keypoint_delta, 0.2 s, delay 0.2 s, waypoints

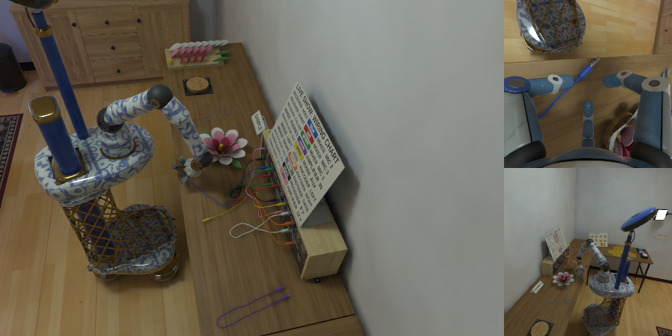R -242 1382 1213, -40 82 40, 32 -28 91, 48, tips 0 -32 135, 28 16 134, -28 16 135. Base. Camera 1430, 4 74 67, 100 -5 0

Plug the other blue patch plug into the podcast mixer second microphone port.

R494508507503495510487505480t500507499i491495499m509495498 B500500500
